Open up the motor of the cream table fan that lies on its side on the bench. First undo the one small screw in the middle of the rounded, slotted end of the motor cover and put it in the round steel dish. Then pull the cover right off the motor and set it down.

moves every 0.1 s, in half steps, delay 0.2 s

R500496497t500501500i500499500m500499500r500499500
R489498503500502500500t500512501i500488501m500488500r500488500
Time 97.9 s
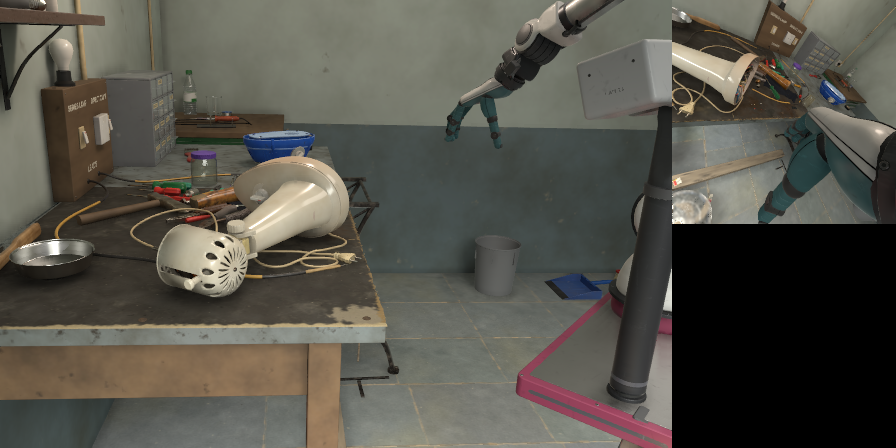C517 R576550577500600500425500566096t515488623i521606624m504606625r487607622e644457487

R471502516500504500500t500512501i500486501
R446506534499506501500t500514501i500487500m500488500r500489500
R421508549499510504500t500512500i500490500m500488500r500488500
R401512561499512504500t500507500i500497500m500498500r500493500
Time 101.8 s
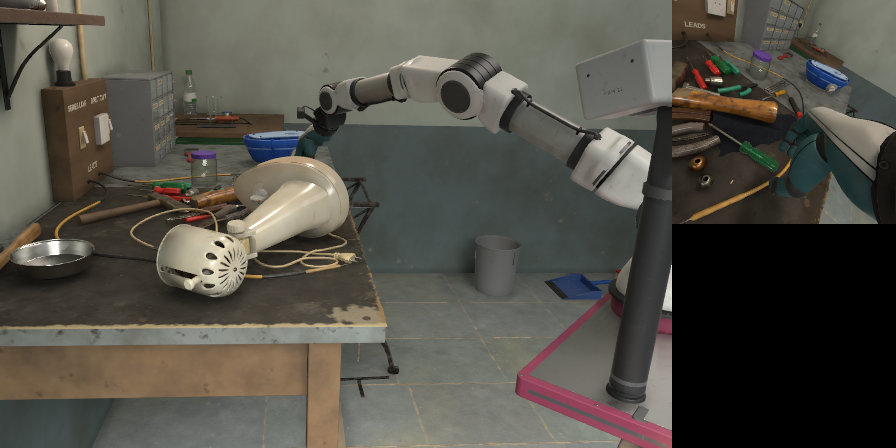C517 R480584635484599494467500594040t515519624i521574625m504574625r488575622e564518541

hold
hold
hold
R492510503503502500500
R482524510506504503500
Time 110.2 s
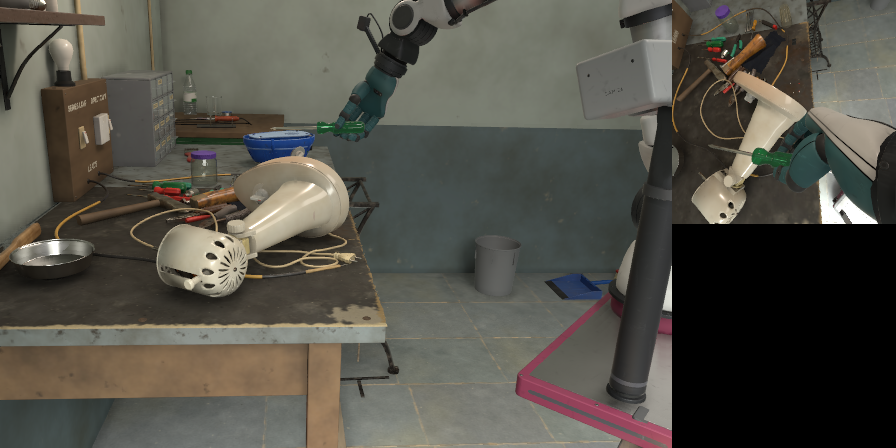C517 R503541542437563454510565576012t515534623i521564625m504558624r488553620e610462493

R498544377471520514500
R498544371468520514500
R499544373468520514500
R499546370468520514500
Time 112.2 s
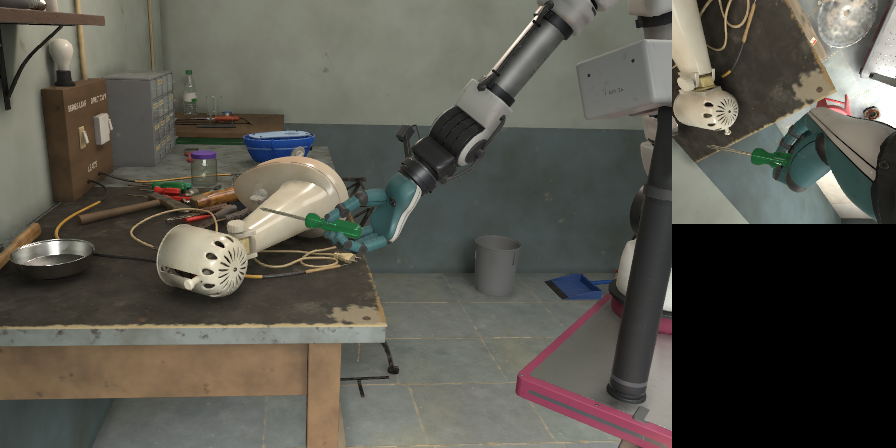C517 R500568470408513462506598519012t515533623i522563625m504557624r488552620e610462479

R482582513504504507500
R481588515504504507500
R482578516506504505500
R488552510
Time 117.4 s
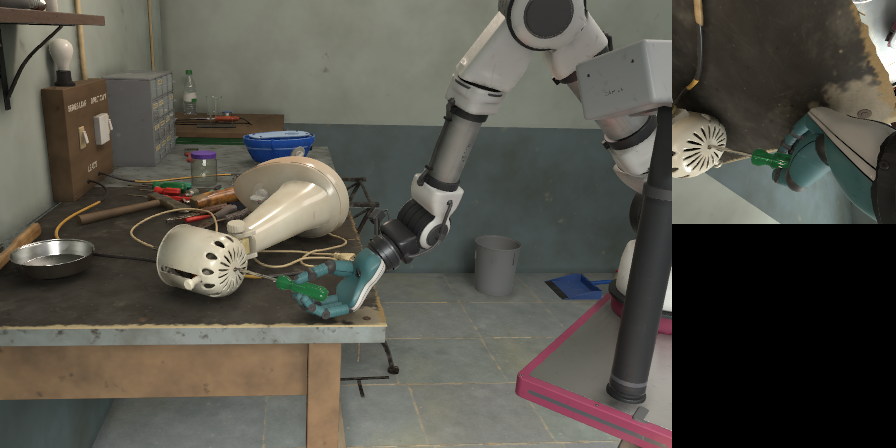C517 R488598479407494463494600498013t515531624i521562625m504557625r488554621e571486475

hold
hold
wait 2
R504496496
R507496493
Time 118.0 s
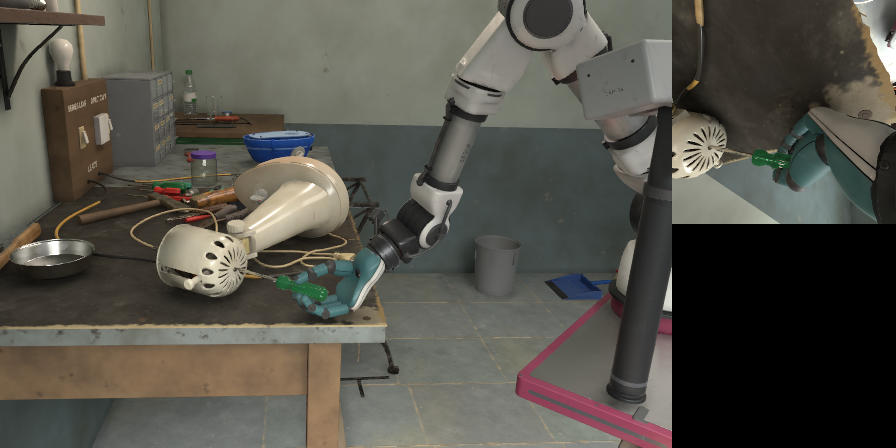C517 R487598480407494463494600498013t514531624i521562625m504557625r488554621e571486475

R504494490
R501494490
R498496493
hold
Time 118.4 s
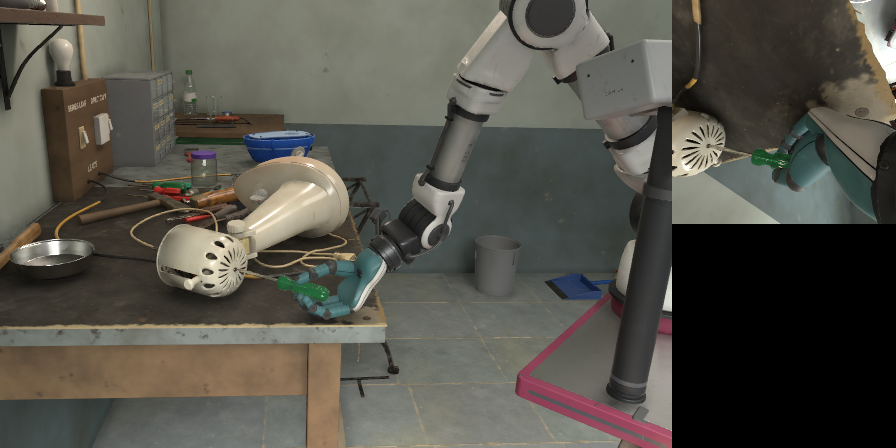C517 R488597478407494463494600498014t515531624i521562625m504557625r488554621e571485474

hold
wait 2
R501498501
R500498503
R499498504
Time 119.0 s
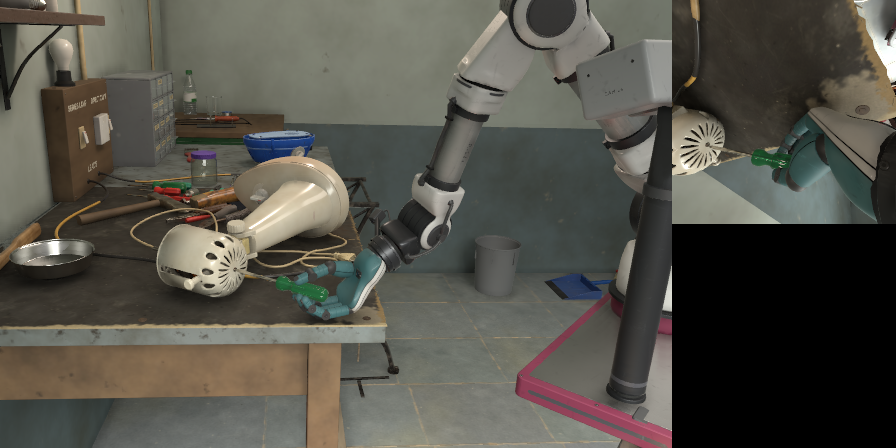C517 R488597478407494463494600498014t515531624i521562625m504557625r488554621e571485474

R497498503
hold
hold
hold
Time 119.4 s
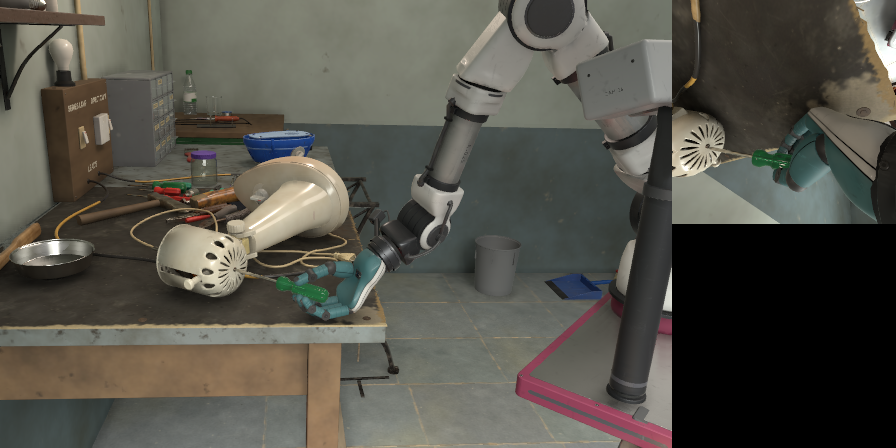C517 R488598478407494463494600498013t514531624i521562625m504557625r488554621e571486474

hold
hold
R503496497
R506496497
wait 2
R501496499
hold
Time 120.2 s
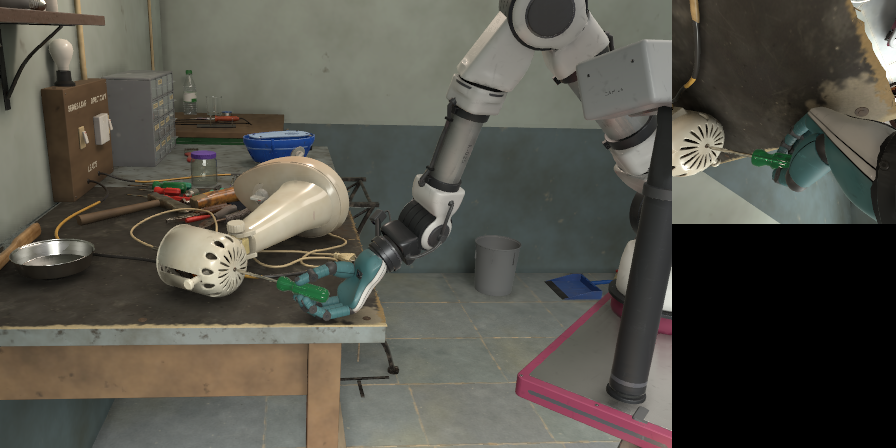C517 R488598478407494463494600498013t515531624i521562625m504557625r488554621e571485474

hold
R500496500
R499496501t504516495m500499500
R497498503
R496498502
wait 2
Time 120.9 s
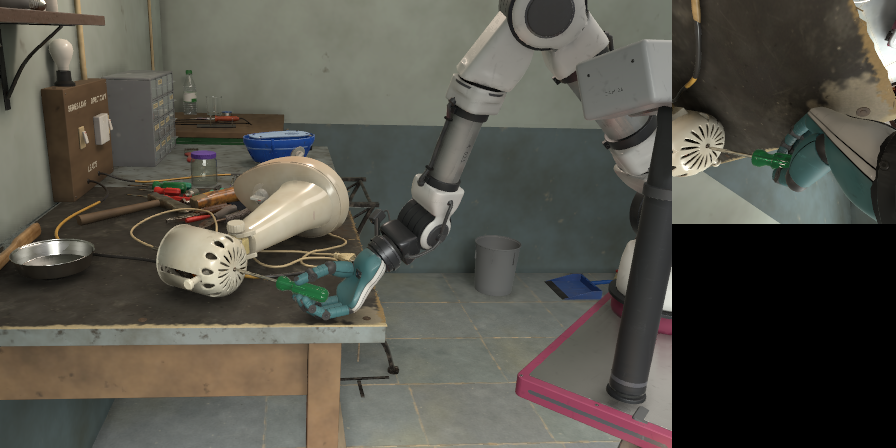C517 R488598479407494463494600498014t515531624i521562625m504557625r488554621e571485474

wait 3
R504496498
R506496497
R506498500
hold
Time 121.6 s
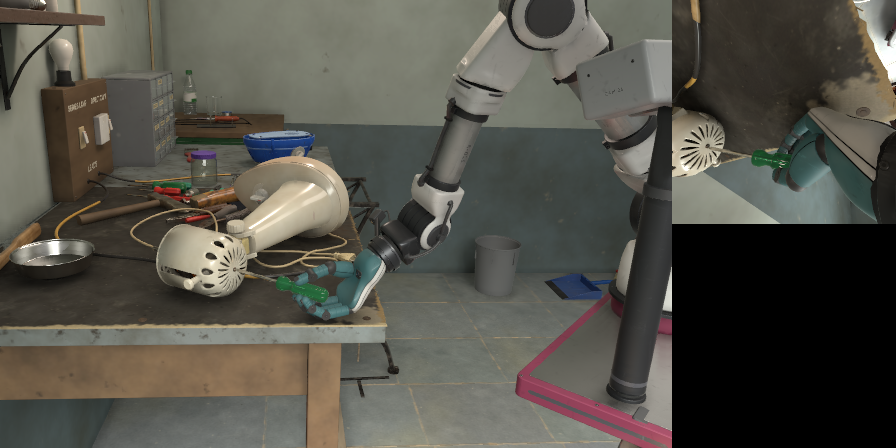C517 R488598478407494463494600498014t515531624i521562625m504557625r488554621e571485474

R504498501
hold
hold
hold
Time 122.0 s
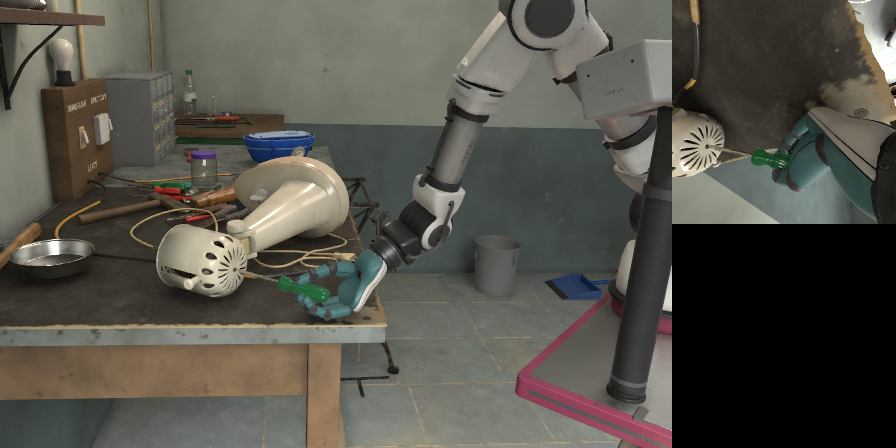C517 R488598479407494463494600498014t515531624i521562625m504557625r488554621e571485474

R500498500
R499498501
R499498501
R499496501
R497496500
R496496502
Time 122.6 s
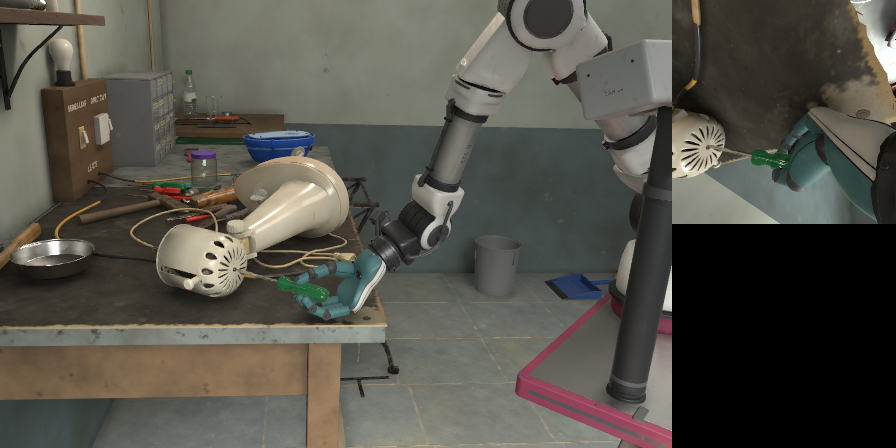C517 R488598479407494463494600498014t515531624i521562625m504557625r488554621e571486475

hold
hold
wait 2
R506496497
R508496494
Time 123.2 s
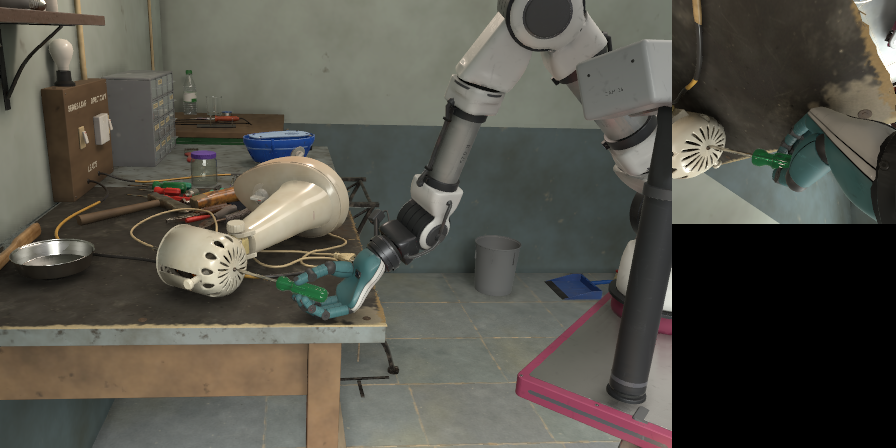C517 R487598479407494463494600498014t515531624i521562625m504557625r488554621e571486475

R505494491
R500494492
hold
hold
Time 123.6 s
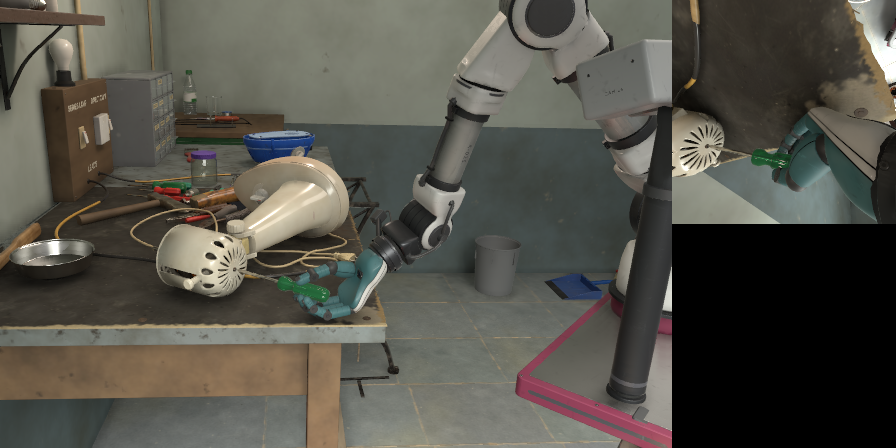C517 R488598478407494463494600498014t515531624i521562625m504557625r488554621e571485474

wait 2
R500496500
R499496501
R497498503
R497498503
hold
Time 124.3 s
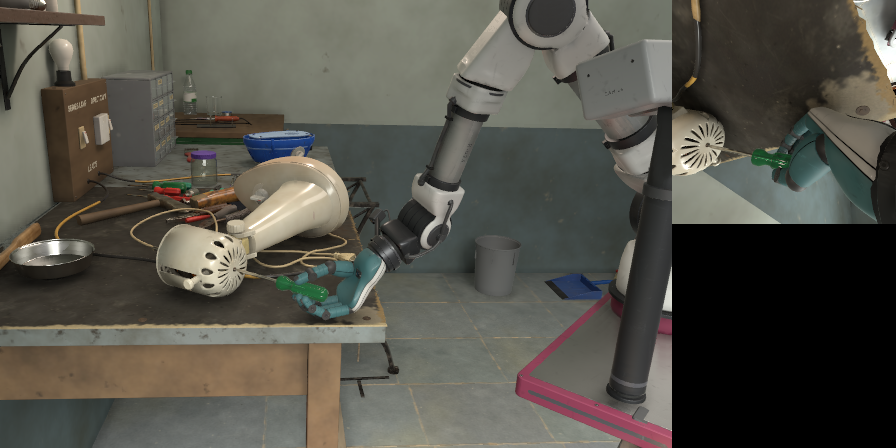C517 R488597478407494463494600498014t515531624i521562625m504557625r488554621e571485474

R497496500
R496496502
hold
hold
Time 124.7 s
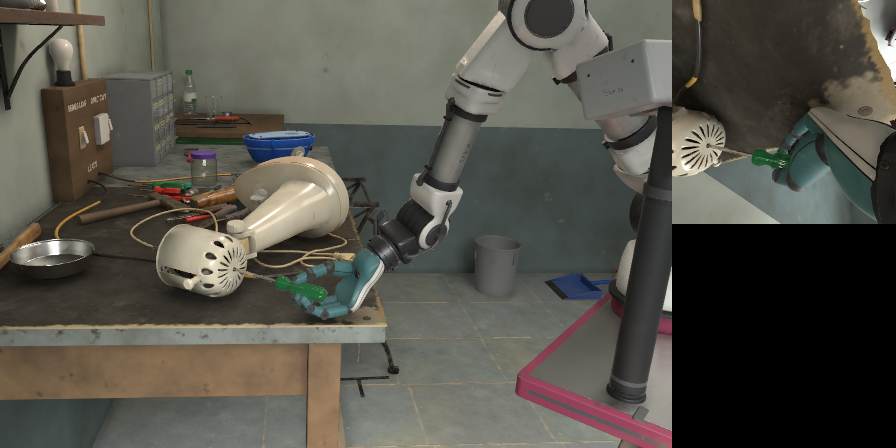C517 R487598479407494463494600498014t515531624i521562625m504557625r488554621e571485474

hold
R499496501507500496500t506524491i499480492m500496498
R499494501521500489500t506526490i499479491r500499500
R497492500531500482500t506528489i499476490m500493497r500498499
R497492500533500479500r500497499
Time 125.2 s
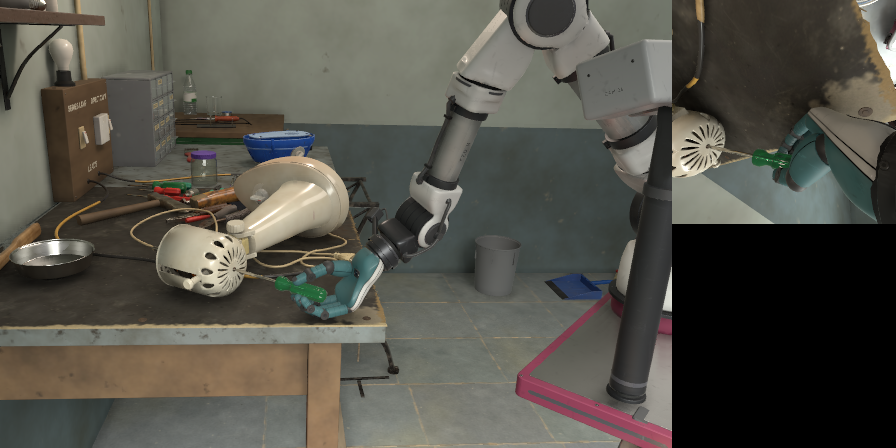C517 R487598479407497463496600502013t515532624i520562624m504557625r488554621e571485474

R499492501535500481500
R499494501535500481500
R497494500532502481500
R497492500533502479500
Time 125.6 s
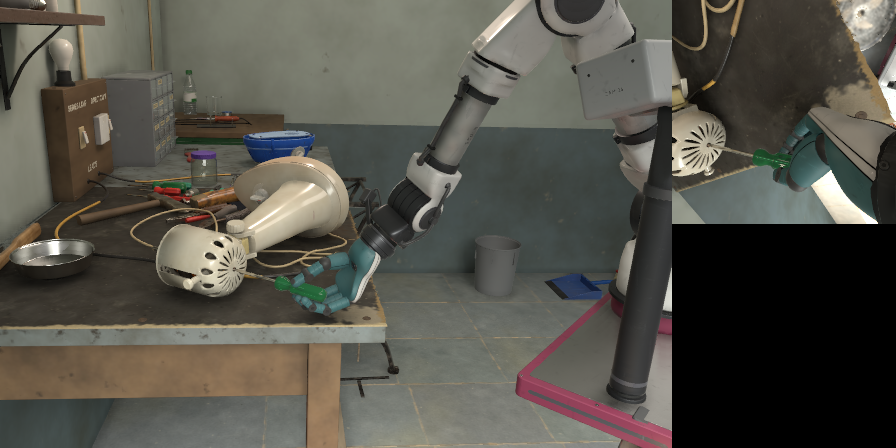C517 R487598479409518464509596526013t514532624i518562625m504556625r488551620e578481469

R497492500535502481500
R497492500535500481500
R496494499533500479500
R497494500533502479500
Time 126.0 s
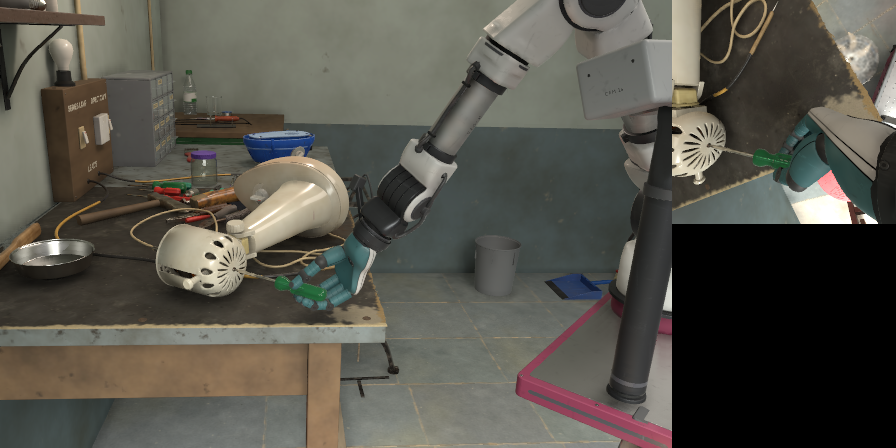C517 R487598479412539471522585548012t514532624i518562625m504556625r488551620e582479464

R497494500535502481500
R497494500535500481500
R496494499533500479500e484512496
R497494500533502479500e480514501
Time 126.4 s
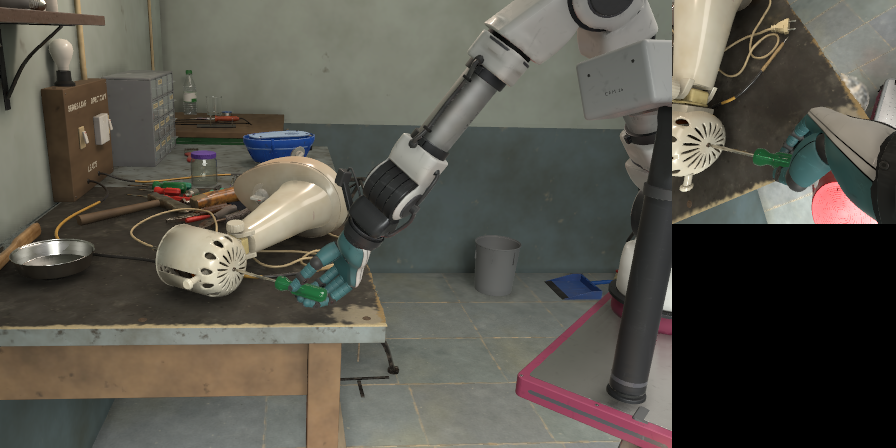C517 R487598479419556483533568566012t515532624i518562625m504556625r488551620e583479461

R497496500535502481500t504526490i502474489r500499500e476518499
R496496499535500481500
R496496499535500481500e473526491
R496494499535500481500
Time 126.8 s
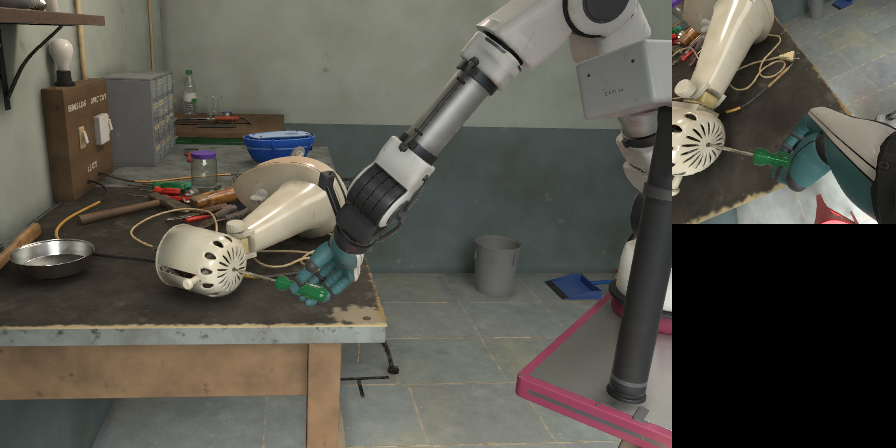C517 R487598480428569498541545579012t515532624i520562625m504556625r488551620e580481460

R496496499535500481500t503528489i499476489m500495498r500501500e468532487
R494496497535500481500
R496496499528500485500
R497496500515500492500
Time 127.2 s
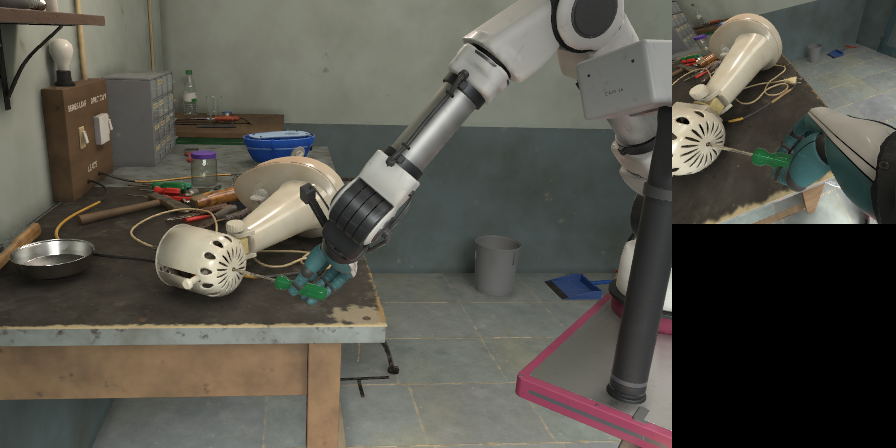C517 R487598480438577516545518587012t515532624i520562625m504555625r488551620e575486458

hold
hold
hold
hold
hold
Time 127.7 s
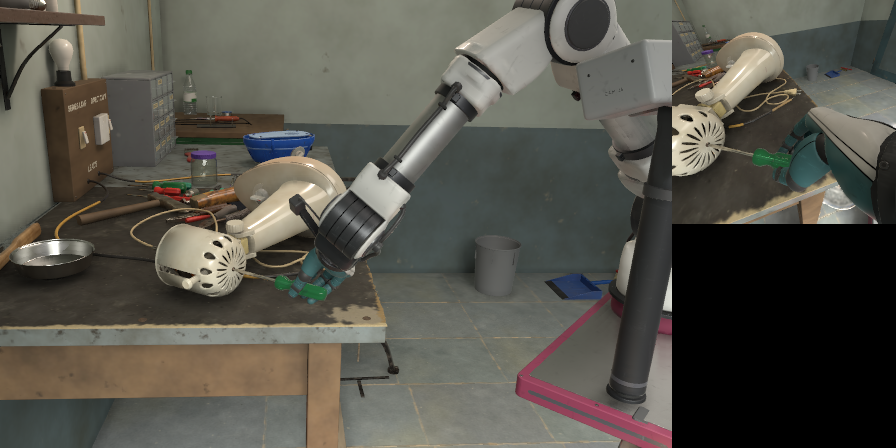C517 R487598480442578524546508588012t515532624i520562625m503555625r488551620e572490455

R517494491e504492507
R529490484e510484515
R532484483501498499500e513482512
R525474491504494496500e513480518
R526438502517486488500e528466526
R523404513525478482500
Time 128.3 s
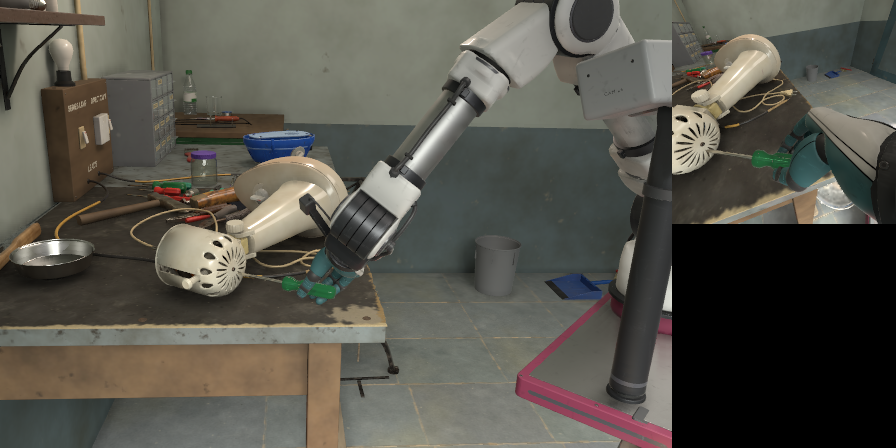C517 R491596478442578524546507589012t514532624i520561625m503555625r488551620e574488457

R512398522528474479500
R497412527526474478500
R474424533530474476500
R453430541535472475500
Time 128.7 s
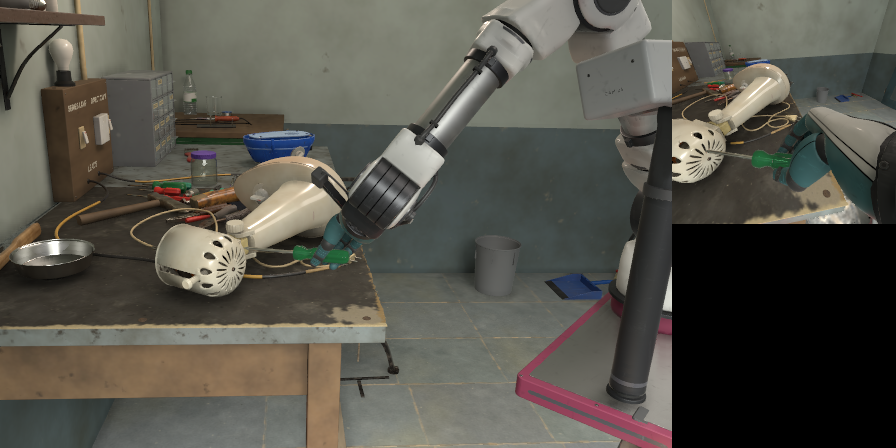C517 R495580480447581527533489594012t514532624i520561625m503555625r488551620e582479462

R432440549536468473500
R415444558539464471500
R400450562543460469500
R393458561543460469500
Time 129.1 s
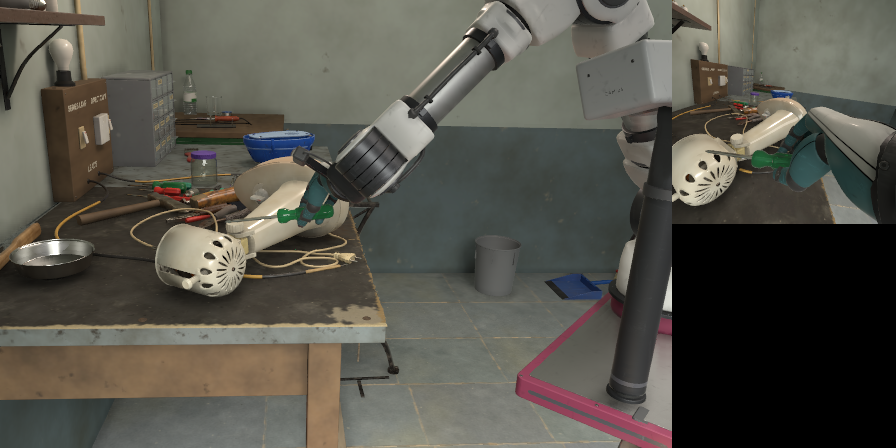C517 R484565490457582538504460591012t514532624i520561625m503555625r488551620e581479466

R393464558540462469500e456534511
R394466560539462471500
R393468558540460472500
R389468563542460470500
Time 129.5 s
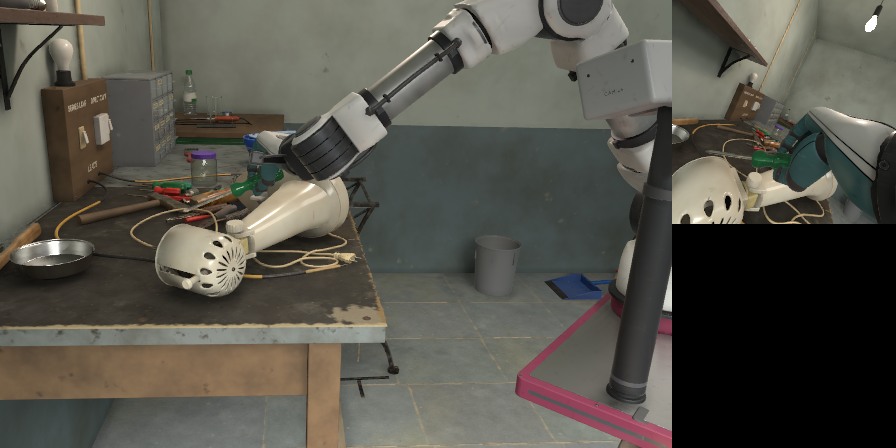C517 R464557502464579550473440575012t514532624i520561625m503555625r488551620e574484468

R387476559540462472500
R390484553536464473500
R404496541530468476500
R417504532525472482500
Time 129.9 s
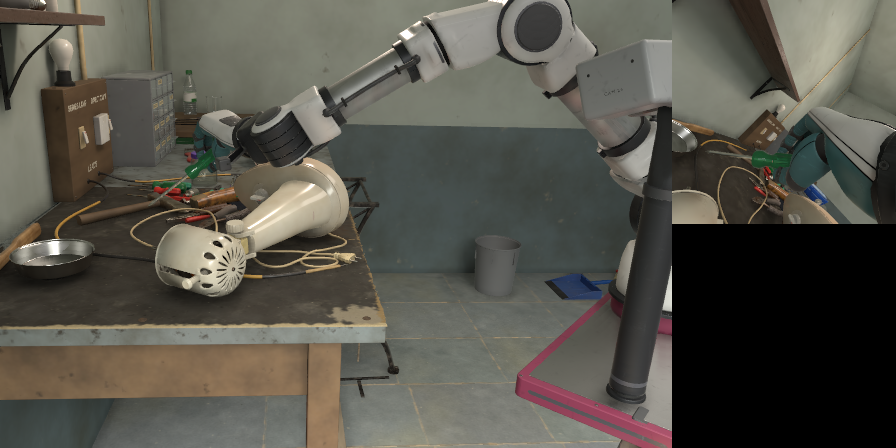C517 R438551516465569563439432541012t514532624i520561625m503555625r488551620e561496475

R431510523521478487500
R441514516515484490500
R449516510511486491500
R452520507510488493500
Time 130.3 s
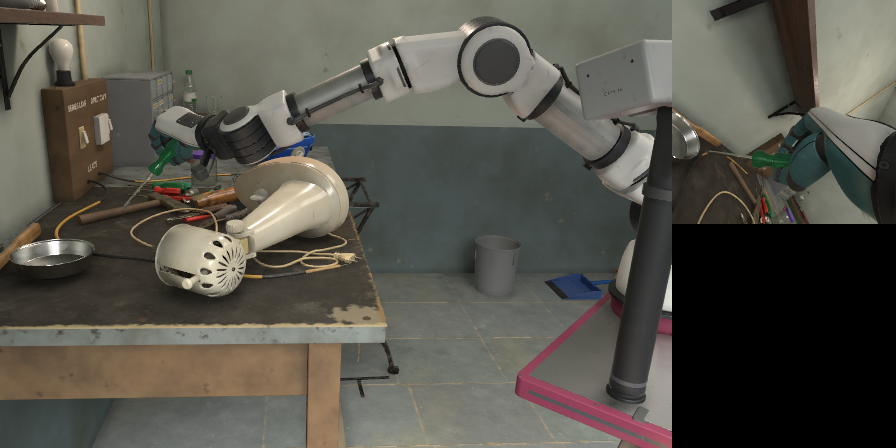C517 R423552522463563569426436519012t514532624i520561625m503555625r488551620e555504479

R451526506510488493500
R448530503511488494500
R445532503511488494500
R445534503510490493500
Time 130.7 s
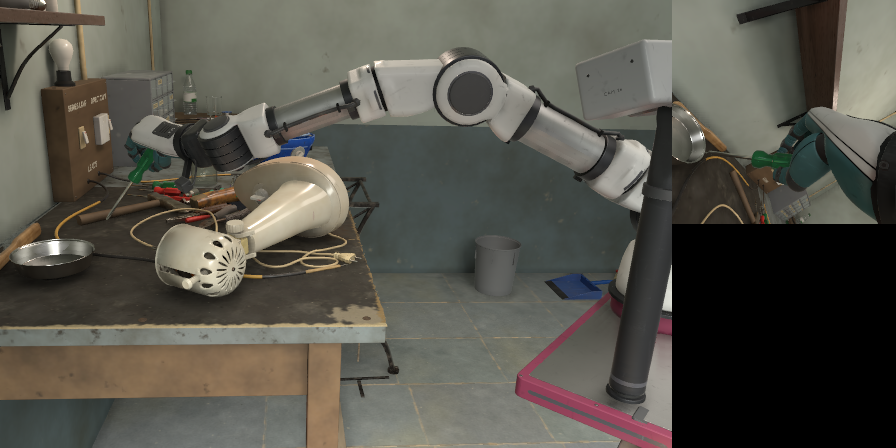C517 R410557524461559571420440506012t514532624i520561625m503555625r488551620e546520483

R449530502510490493500
R458524504510492495500
R476512502506494497500
R494502503
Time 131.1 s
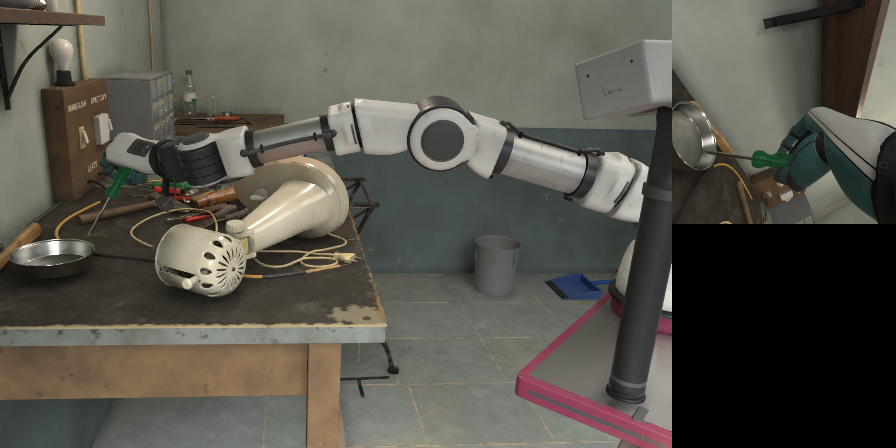C517 R400564525460557572417445497012t514532624i520561625m503555625r488551620e540535487

hold
hold
R500516497495500506500
R500534497489500509500
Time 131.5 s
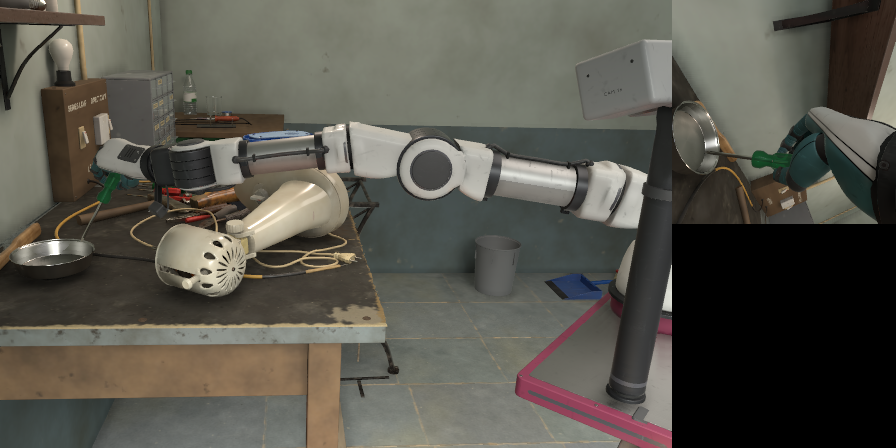C517 R396566525459556572416446494012t514532624i520561625m503555625r488551620e538545489

R500544497
R501532499496500502500
R503528500499500499500t505527490i499475489r500499500
R504520501500500497500
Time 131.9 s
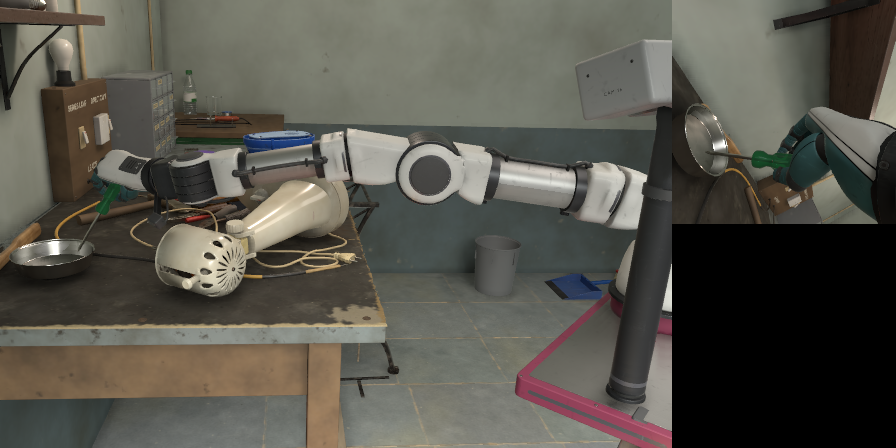C517 R396572525457557569418443497012t514532624i520561625m503555625r488551620e537547489

R506510497500500494500
R507500496501500493500
R510494495501500490500
R511490494501498490500
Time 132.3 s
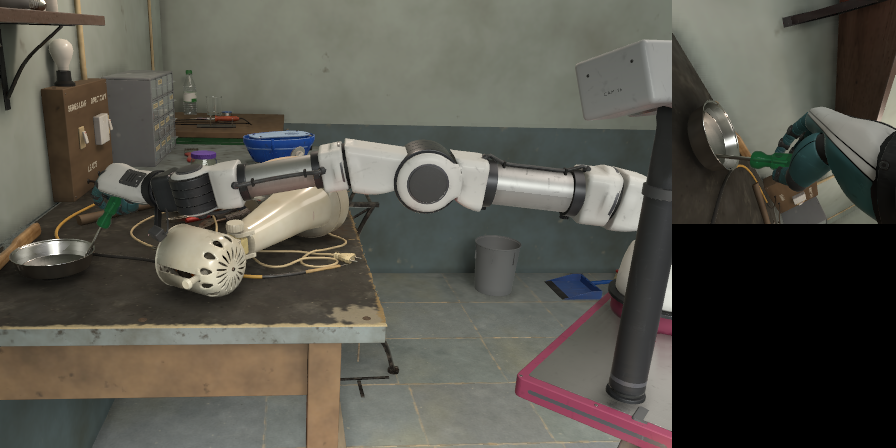C517 R396577525458559569417445497011t515531624i524560625m503554625r488550620e537550489

R513488493501498490500t504529489m501498499
R515490492502498489500
R515492492502498489500
R515490492504496487500
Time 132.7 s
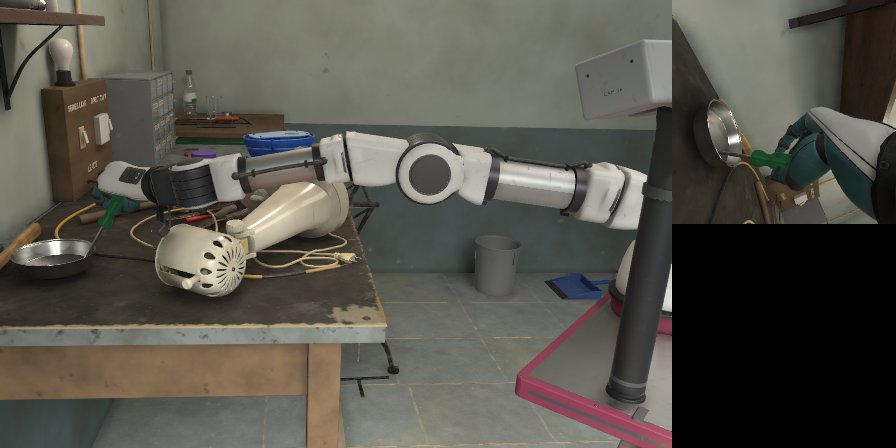C517 R397577524461561569414450496011t517531624i524561625m504553624r488550620e538547489

R515490492504496487500t501529488i496476488
R518488492504494487500
R518492492501494487500
R517490494501496487500
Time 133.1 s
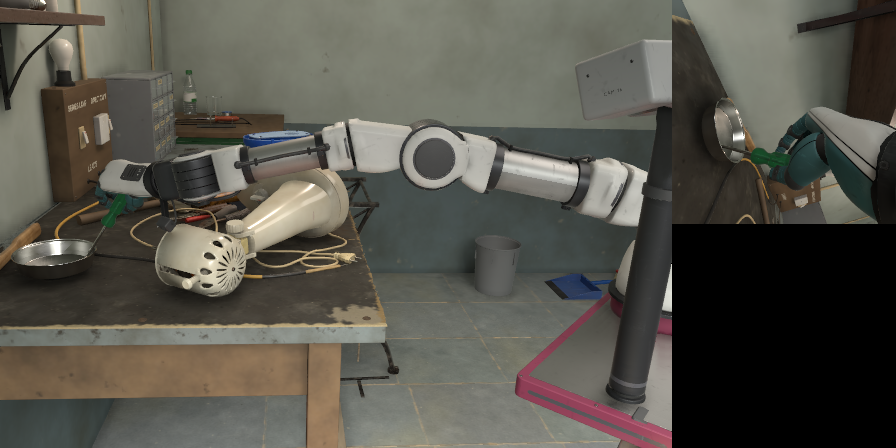C517 R400575522465562570410457492012t519531625i522561625m504553624r488550620e539540489

R514492494501498490500t499529488m500500499
R511492494501496493500
R508494497500498494500
Rt497529488
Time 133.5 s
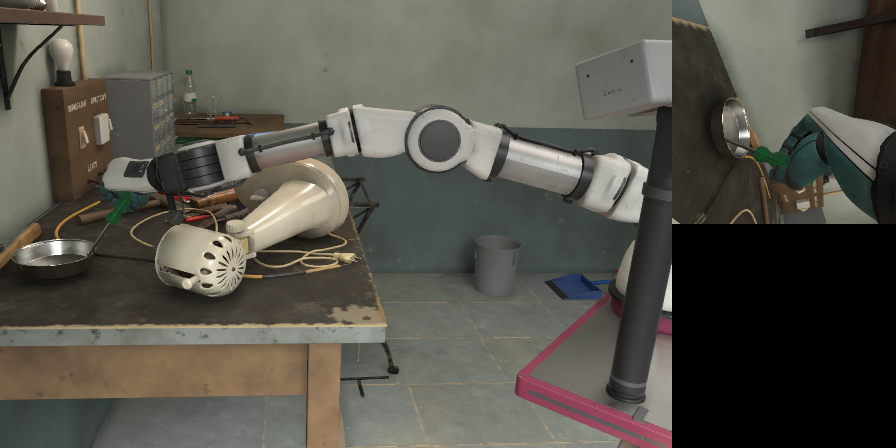C517 R402574521467563570407464489012t519531625i518562625m504553624r488550620e540534490

hold
hold
R493508499500500497500t496532486i502472487m500499500
R484518499500500494500t496533485m500498500
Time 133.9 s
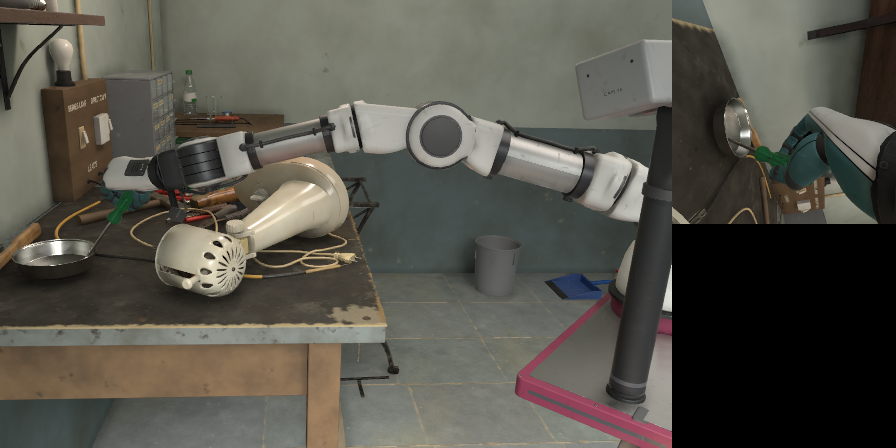C517 R403574521468564570407466488012t519531625i518562624m504553624r488550620e541534490

R484522499498500493500
R493516499500500492500
R504508498500498492500
R511504497500498492500
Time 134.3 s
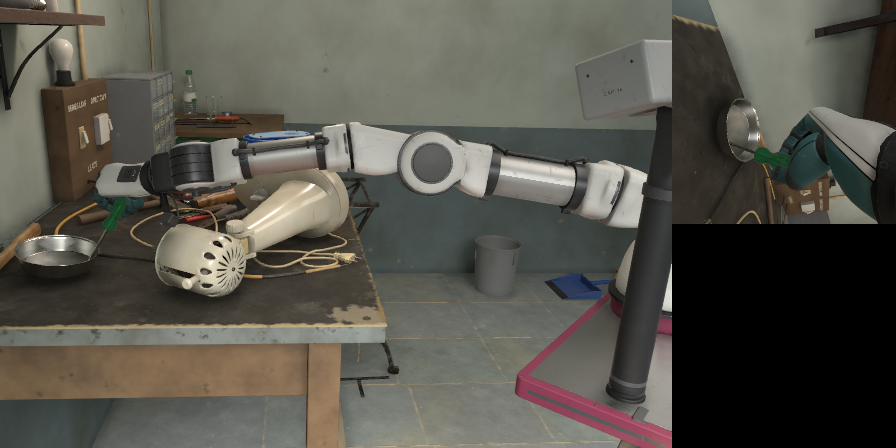C517 R400578520470565570406469488012t517531624i518562625m504554624r488550620e538545490

R515496495498500490500
R517496494498500487500
R521492495497500486500t496533485
R521488495498500487500
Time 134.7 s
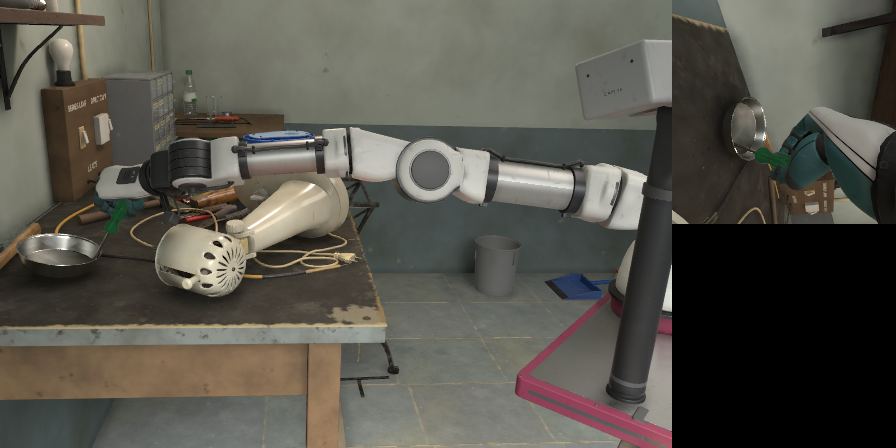C517 R401579520474567569404475488012t518531625i518562625m504553624r488550620e537549490

R522490494500500486500
R520492494498500487500
R517492497
Rt494534485
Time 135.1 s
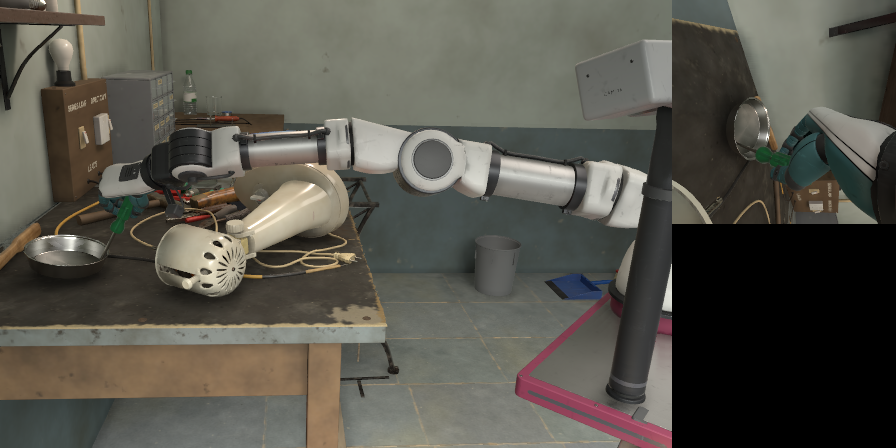C517 R404578519479569569402482488012t518531624i518562625m504553624r488550620e538545490

hold
hold
R510492498t494534484i502473487m500499499
R516488498
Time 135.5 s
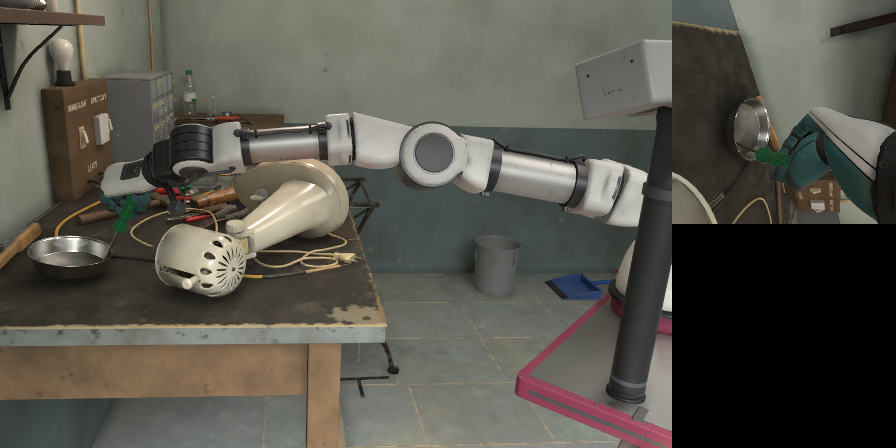C517 R405577518480570568402483488012t517532625i518562625m504553624r488550620e538543491

R518486498500500494500t494533484i501471486
R520486497500500492500
R522488494497500489500i500472487
R524488492498500487500
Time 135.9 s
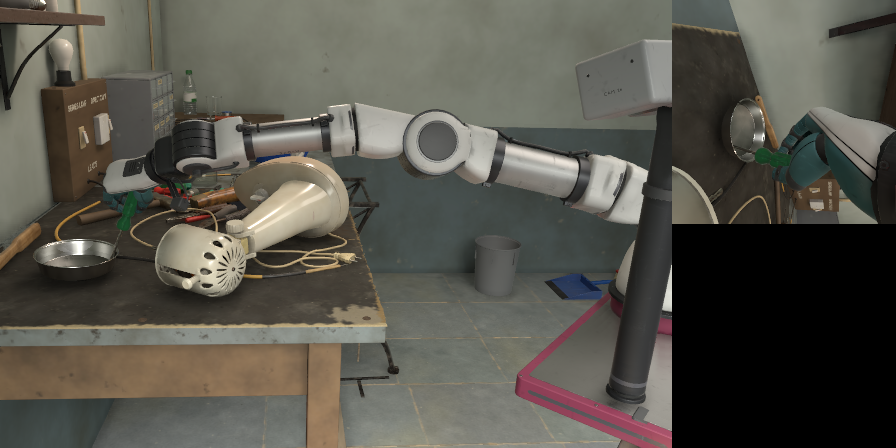C517 R406576518480570568402484488012t515532624i521563625m504554624r488550620e539538491

R524488495500500486500t500532485i497473488
R521488492500500486500t503531486m501496499
R517490497498500490500
R513492498498502493500e497508509
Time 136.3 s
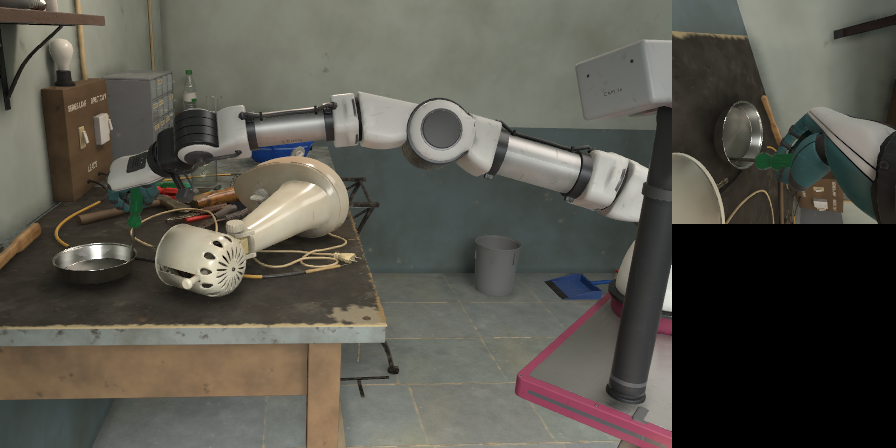C517 R410574516486572568401492488010t509534623i524562625m504556625r488550620e541534492

Rt508529487i495476489m500494497
Rt510531487i494473488m500492497r500498500
R504496498501500499500
Rt511532487i498470486
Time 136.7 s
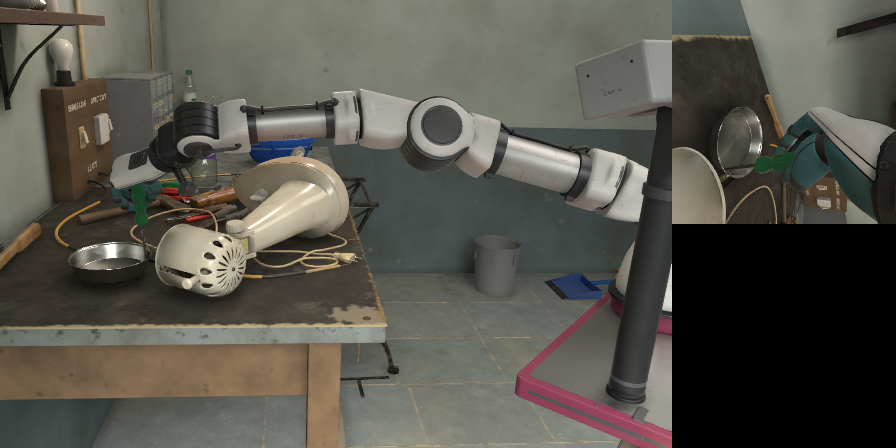C517 R411573516488573567401494489009t507535623i521562625m504555626r488550620e540534493

hold
Rt511532486r500498499
R504498501
R501486501500500503500t512530487i496473488m500494497r500499500
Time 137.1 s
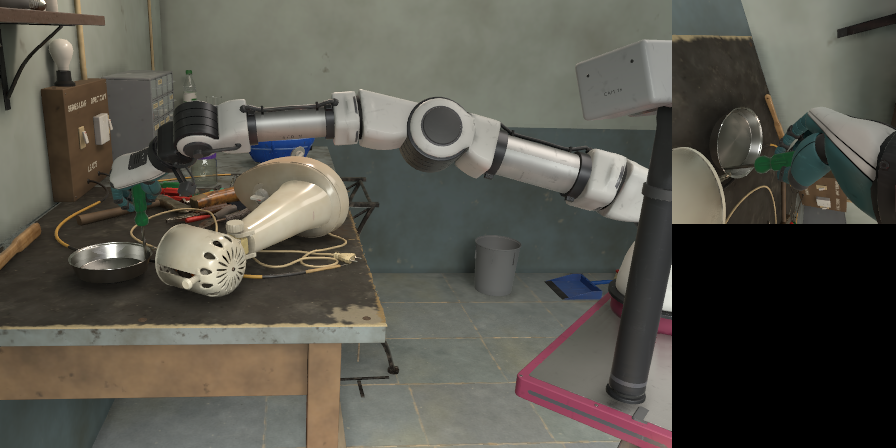C517 R411573516488573567401494489008t509535623i524561625m504554626r488548620e540535493

R496468502502500510500t512529488i496474488m500495497
R493452502503500514500
R494450500503502514500t512527489m501496498r500502501
R503446503499504516500t510527489i500473488
